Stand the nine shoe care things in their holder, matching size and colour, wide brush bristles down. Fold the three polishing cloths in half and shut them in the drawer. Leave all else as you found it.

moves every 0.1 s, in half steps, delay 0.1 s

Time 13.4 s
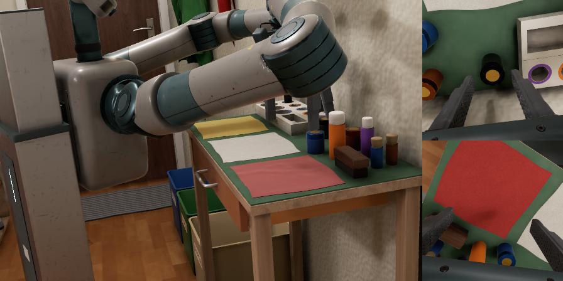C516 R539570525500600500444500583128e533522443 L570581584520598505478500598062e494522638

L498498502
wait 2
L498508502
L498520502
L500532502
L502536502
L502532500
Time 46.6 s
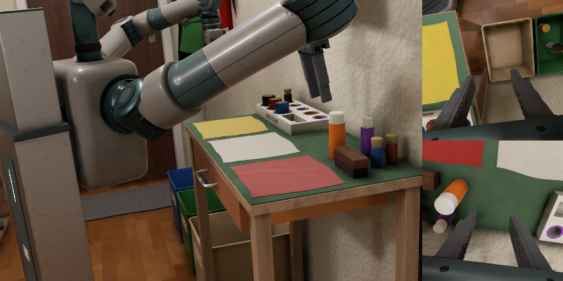C516 R564564557520598505477499597054e545505472 L499568684500600500478500598060e422521715

R521502402e476550422
R515506419e481548437
R510516449e489536461
R504522476
R499516494
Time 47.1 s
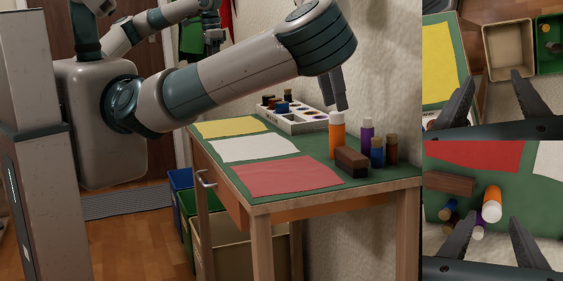C516 R568566539520598505477499597054e540516454 L499568683500600500478500598060e422521715

hold
R498500500
hold
R498498500
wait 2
R496496501
R495496503
hold
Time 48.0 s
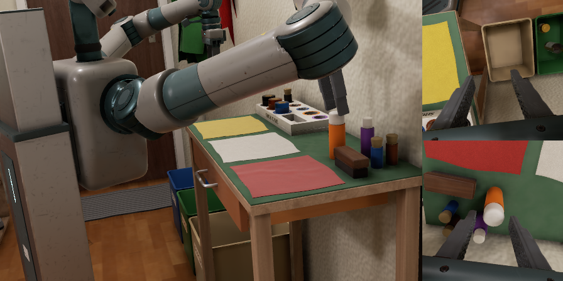C516 R568568539520598505478500597054e540518453 L499568684500600500478500598060e422521715

R498498502
hold
hold
R498510500
R498524500
R500542500
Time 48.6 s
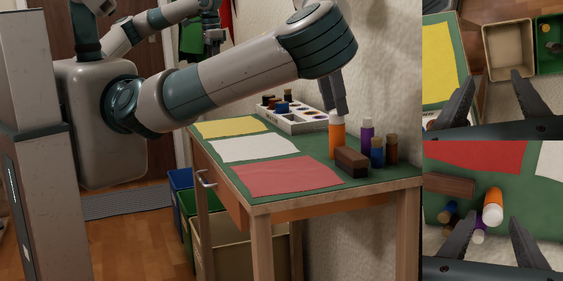C516 R568569539520598505478500597054e540518454 L499568684500600500478500598060e422521715

R502554500
R502558500
R500554500e505518497
R500542500
R500528500
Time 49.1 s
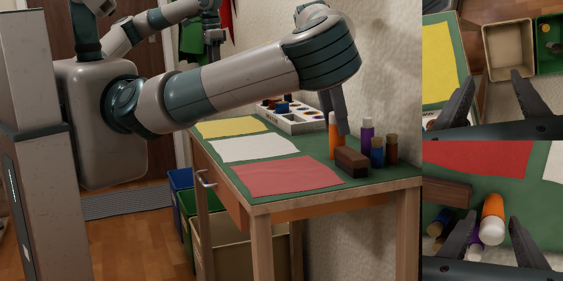C516 R568581539520598505478500597054e541523453 L499568684500600500478500598060e422521715

R498514500
R498506500500502500500
hold
hold
hold
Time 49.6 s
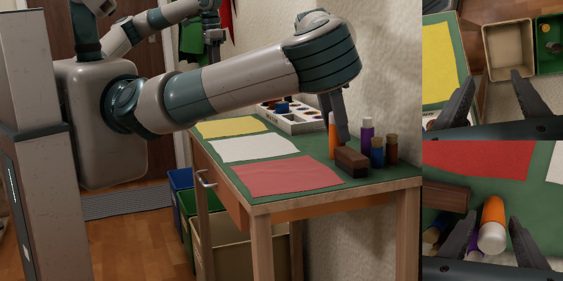C516 R569584539520598504478500598054e542524453 L499568684500600500478500598060e422521715

R498496502500500498492
hold
R498496500500500500492
R498498500
R498498500500500500492
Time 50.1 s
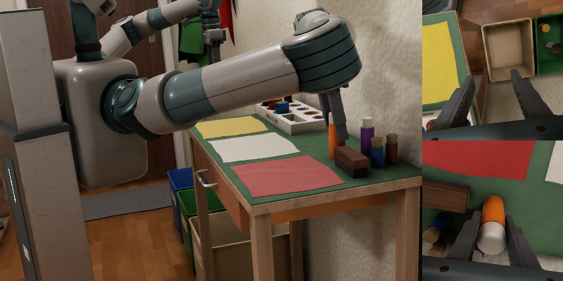C516 R569584539520598505479500598038e542524453 L499568684500600500478500598060e422521715

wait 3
R498498500500500500492
hold
hold
R497480504
R496460509
R496436520
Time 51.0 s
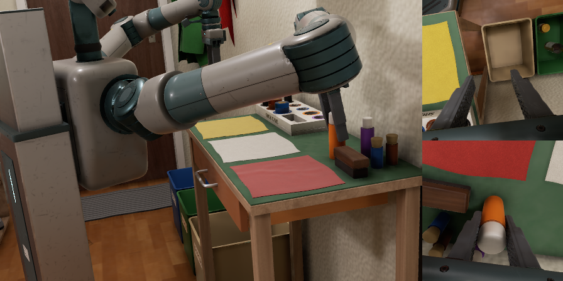C516 R569583539520598504479500598037e542524453 L499568684500600500478500598060e422521715

R494426531e506450534
R495442558e514438558
R496464585e523434582
R498486606
R499492614
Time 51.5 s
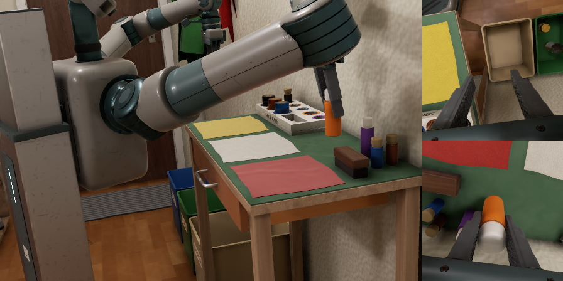C516 R568571549520598504479500598037e544512462 L498568683500600500478500598060e422521715

R498494616
R496496615e524460610
R496496615e519464614
R496496615e515470613
R497496613e513478614
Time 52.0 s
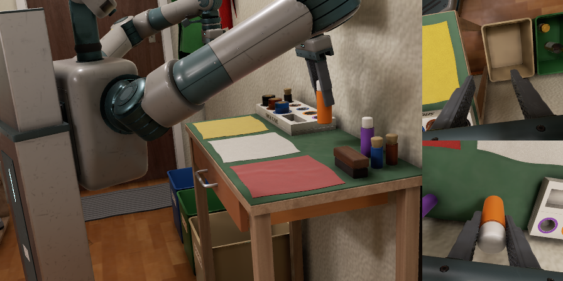C516 R569570575520598504479501598037e550502488 L499568684500600500478500598060e422521715

R499496614e509484614
R499496614e505488615
R499494614e501492614
R497494613e497496613
R497496611e495502611
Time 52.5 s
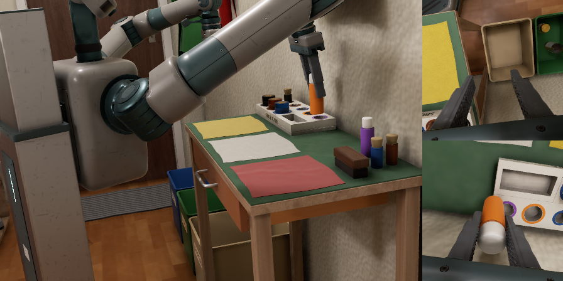C516 R569570601520598504479501598037e552497514 L499568684500600500478500598060e422521715

R498502597e494508599
R500500500500500500500
hold
hold
hold
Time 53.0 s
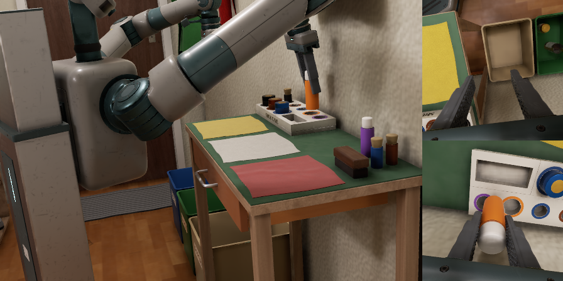C516 R568570611520598504478501598037e552497524 L498568684500600500478500598060e422521715

hold
hold
E501490
E502465
E505432
E507402
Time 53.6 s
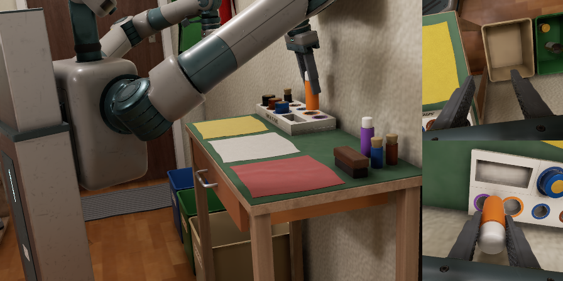C516 R568570611520598504478501598037e552497524 L498568684500600500478500598060e422521715

E508386
E507388
E506409
E504443
hold
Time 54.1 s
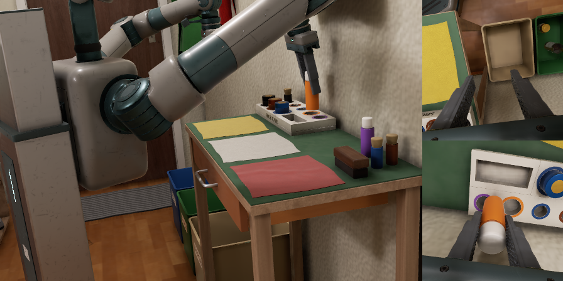C516 R568570611520598504478501598037e552497524 L498568684500600500478500598060e422521715

hold
hold
hold
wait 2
R496500501501500496500
R492502506504500493500
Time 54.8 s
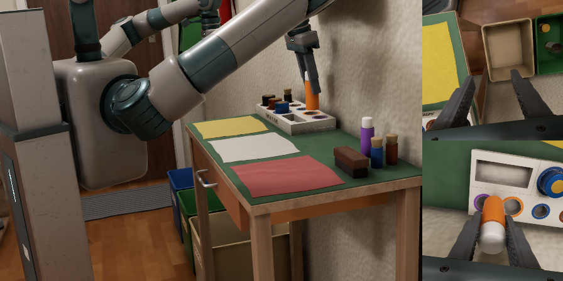C516 R568570611520598504478501598037e552497524 L498568684500600500478500598060e422521715

R492504517504500491500
R494504525502500490500
R500504535502500492500
R503506538
R504508534
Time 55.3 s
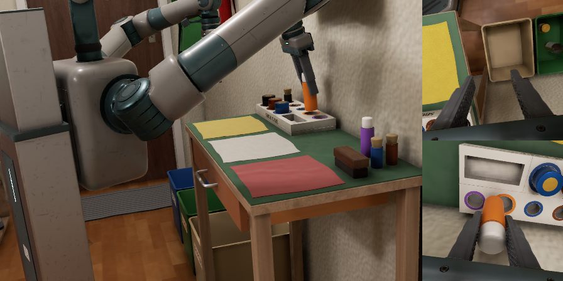C516 R568571617526596505478500598037e551496528 L498568684500600500478500598060e422521715

R504508526500498498500
R501510515
R499510504502500499500
hold
hold
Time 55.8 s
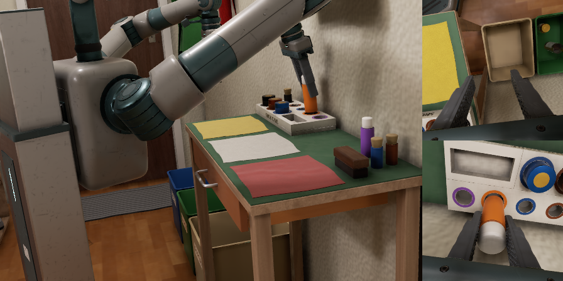C516 R569574622527596506478500598037e551498533 L498568684500600500478500598060e422521715

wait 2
R500498498
hold
R501500496
R501500494
hold
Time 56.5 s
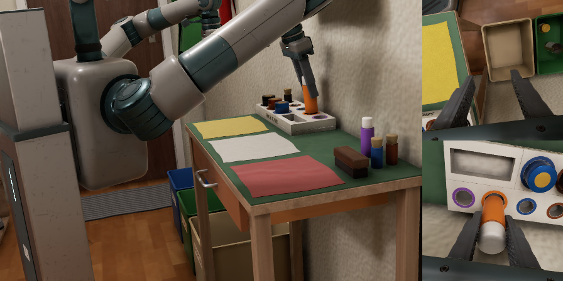C516 R569574621527596506478500598037e551498533 L498568684500600500478500598060e422521715

hold
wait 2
R496498501498500500500
R495498503
R495500503
hold
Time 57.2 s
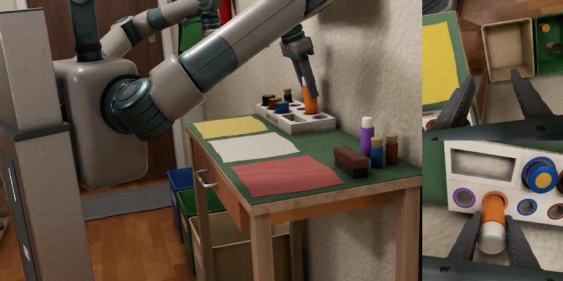C516 R569575621527596506478500598037e551498533 L498568684500600500478500598060e422521715

R496504499
R499506498
R499510498
R500510498500500502500
R500512498
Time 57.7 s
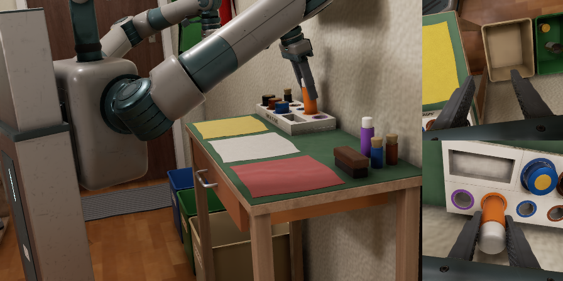C516 R568576622527596505478501598037e551499534 L498568684500600500478500598060e422521715

R500510498499500504500
R500512498
R500512498
R500510500501500502500
R500508500e501506504
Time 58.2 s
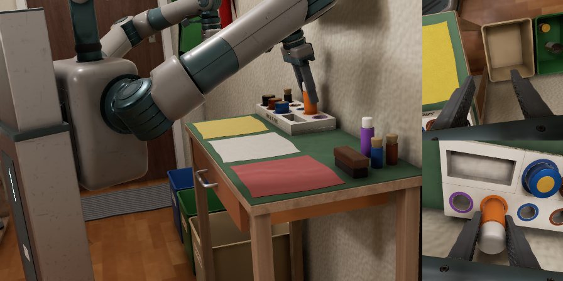C516 R569579622525597505478501598037e553501534 L498568684500600500478500598060e422521715

R499506498500500502500
R499506498
R499506498
R499498498500500500500
hold
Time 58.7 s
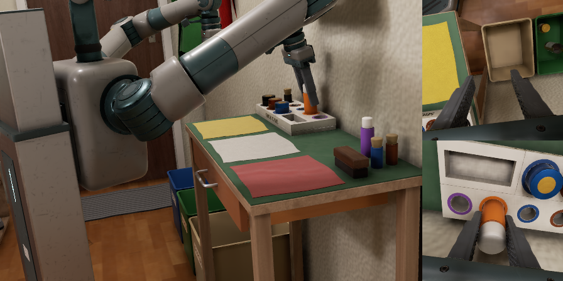C516 R569580622524597505478500598037e553501535 L498568684500600500478500598060e422521715

hold
hold
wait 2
R499498498500500500515
hold
hold
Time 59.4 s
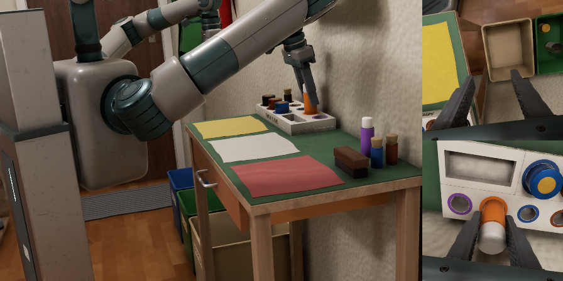C516 R569580622524597505478500598052e553501535 L498568684500600500478500598060e422522715

hold
hold
hold
hold
hold
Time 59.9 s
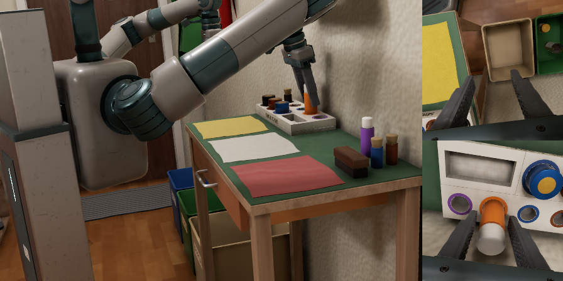C516 R569580622524597505478500598052e553501535 L498568684500600500478500598060e422522715

hold
hold
R483492494501500496500
R467484490503500488500
R446472485505498479500
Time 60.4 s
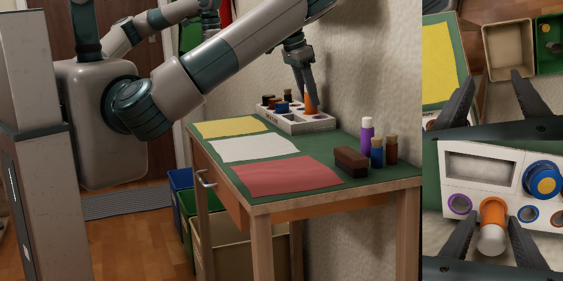C516 R568580622525597505478500598052e552501534 L498568684500600500478500598060e422522715

R436464474506498475500
R452464451507500481500
R481470425505500489500
R509478403e502488408
R521480394500500500497
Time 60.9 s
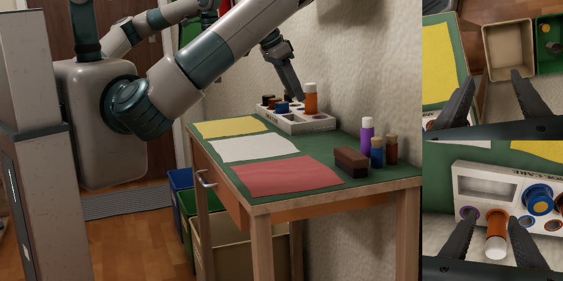C516 R558574614539592509478500597052e548492527 L498568684500600499478501598060e422522715

R527480389498500500497
R527482389
R530486390e500522387
R534492391e498528388
R536494391e494532389
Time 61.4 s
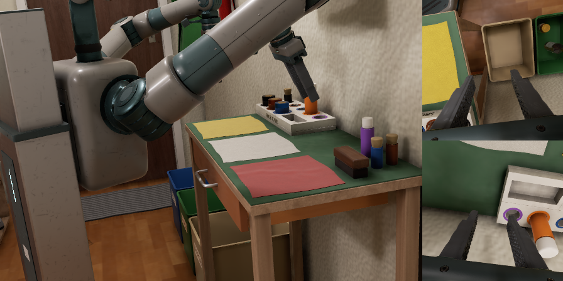C516 R563570590540591510477500597049e548494501 L498568684500600499478500598060e422522715

R536496393e491540391
R536496393e489546392
R538496394e486552396
R538496392e482556397
R536496391500502500500e476558402
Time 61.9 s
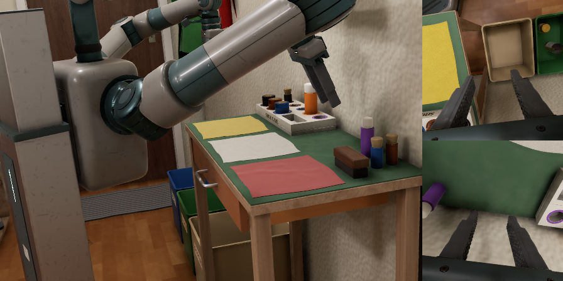C516 R572569565540591510477500597049e545503474 L499568684500600500478500598060e422522715

R536496391e473562407
R537496398
R537504414
R538510437e493560459
R533516467
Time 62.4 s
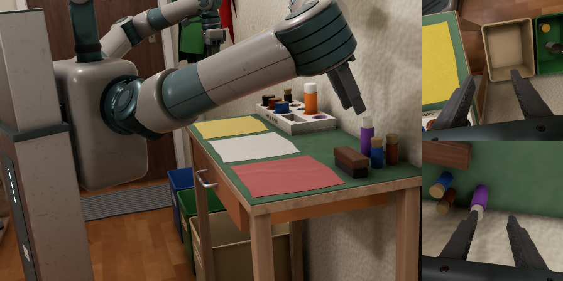C516 R580569542539591510478499597049e539518453 L499568683500600500478500598060e422522715

R528516488
R516510500
hold
hold
hold
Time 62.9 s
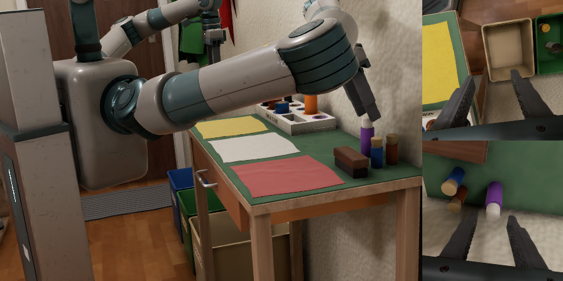C516 R586572538539591509478500598049e539524450 L499568684500600500478500598060e422522715

hold
hold
R497496503
hold
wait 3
E500509
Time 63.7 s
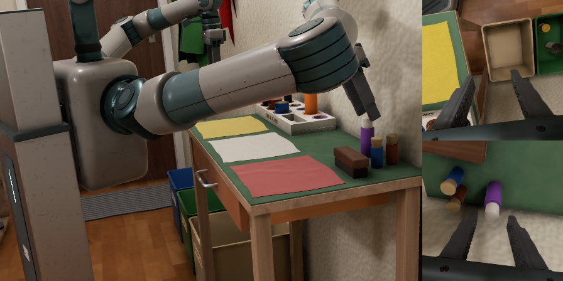C516 R586572538540591509478500598049e540523451 L499568684500600500478500598060e422522715

E500532
E500565
E500593
E500607
E500601
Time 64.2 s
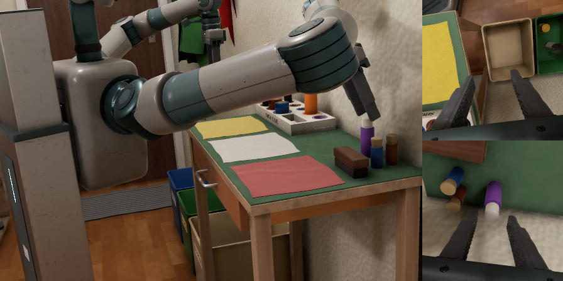C516 R586572538540591509478500598049e540523451 L499568684500600500478500598060e422522715

E500576
hold
hold
hold
hold
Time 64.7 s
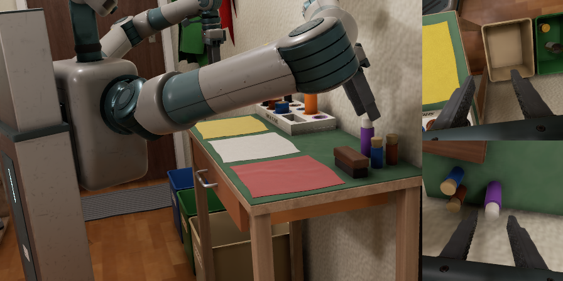C516 R586572538540591509478500598049e540523451 L499568684500600500478500598060e422522715

hold
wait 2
R496508499
R496520499
R499534498
R499544498
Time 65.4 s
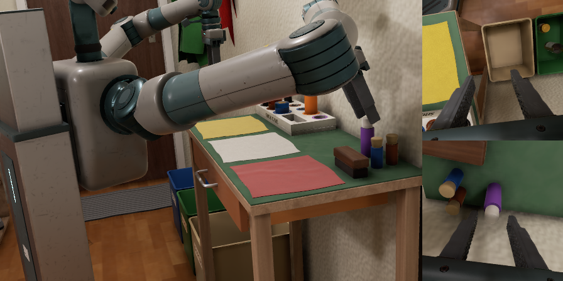C516 R586575538540591509478500598049e540524450 L499568684500600500478500598060e422522715

R499548498
R499546498
R499536498
R498524500
R498512500
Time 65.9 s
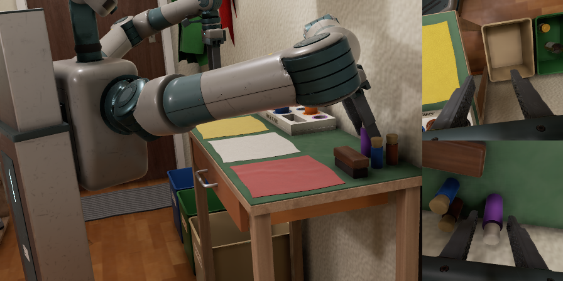C516 R586585538539591509478500598049e540529449 L499568684500600500478500598060e422522715

R498502500498500500500
hold
hold
hold
R498498500500500500492
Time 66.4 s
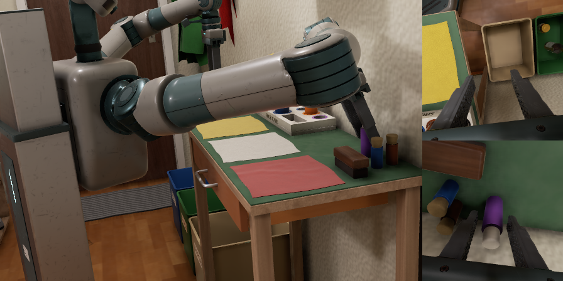C516 R586586538540591508478501598049e541529449 L499568684500600500478500598060e422522715

hold
R498498500500500500492
hold
R498498500500500500492
hold
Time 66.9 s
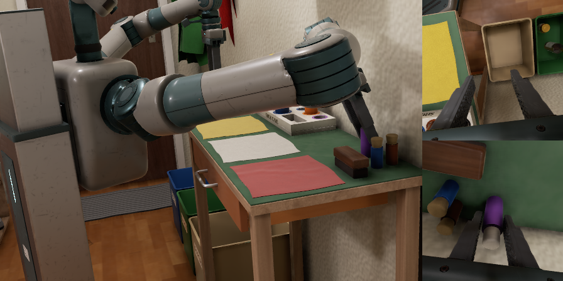C516 R586586537539592508478501598030e541529449 L499568684500600500478500598060e422522715

R498498500500500500492
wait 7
R495482503
R494462509
R491438519e504460519
R486428532e507448530
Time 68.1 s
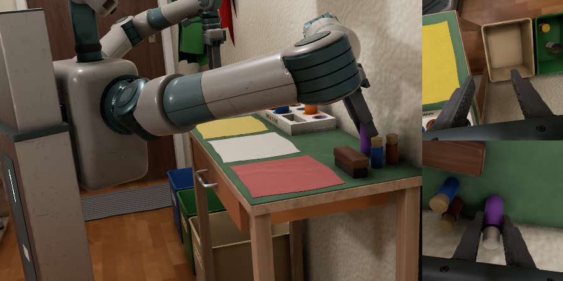C516 R586582538539592508478500598030e541528450 L499568683500600500478500598060e422522715

R482442557e517438551
R480466584e528438572
R478486602e534438590
R476494607e533442601
R476496609e531448604
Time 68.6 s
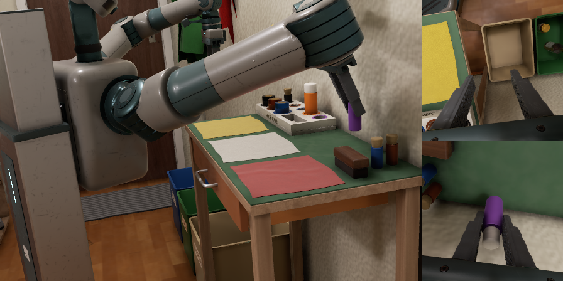C516 R582573554539592508478501598030e545515463 L499568684500600500478500598060e422522714

R478494610e528454607
R476496609e523458608
R476494609e519462609
R476496609e515468610
R478494610e512474612
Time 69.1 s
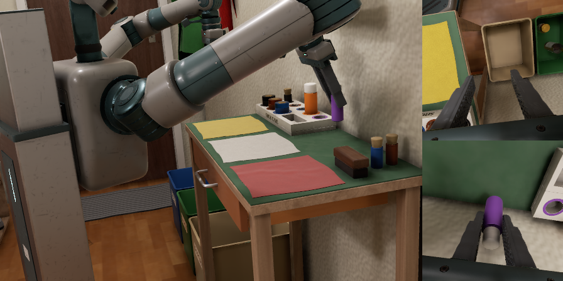C516 R578572579539592508478501598030e551504487 L499568684500600500478500598060e422522714

R478496608e508478613
R477496605e503482610
R480502594
R484508576
R489516545
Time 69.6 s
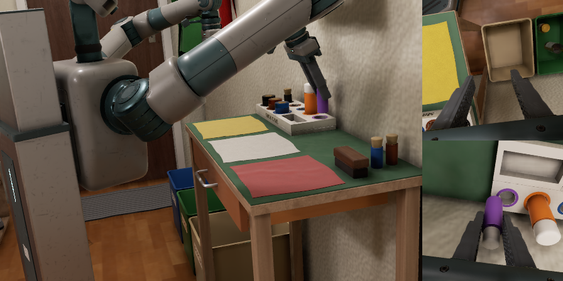C516 R574572603539592508478501598030e552498512 L498568684500600500478500598060e422522715

R493522519
R497516503
hold
hold
hold
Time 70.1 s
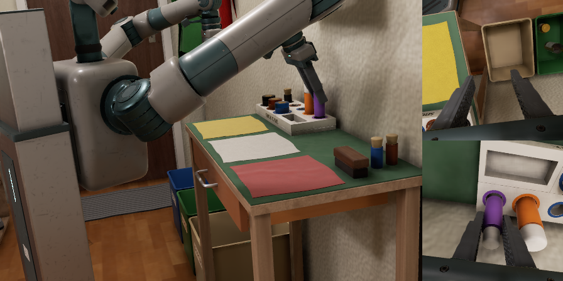C516 R573576607539592508478501598030e553500519 L498568684500600500478500598060e422522715

hold
hold
R501498496
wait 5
R498500500
R498504500502500499500
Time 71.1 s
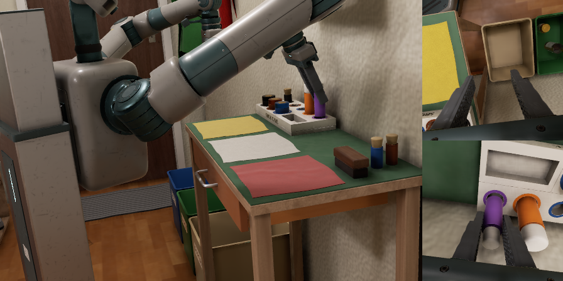C516 R573576607539592508478501598030e553500518 L498568684500600500478500598060e422522715

R498506500
R499508498
R499510498500500500500
R499510498
R498512500
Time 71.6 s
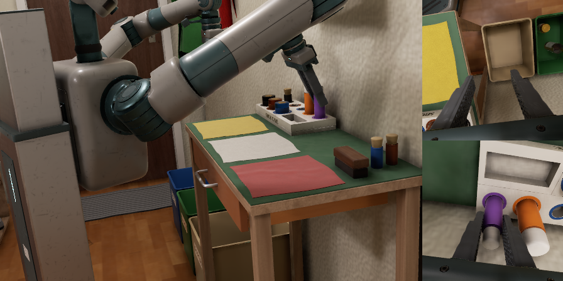C516 R573578607540591509478500598030e554501518 L498568684500600500478500598060e422522715

R498510500
R498512500
R499512498
R499512498
R499510498
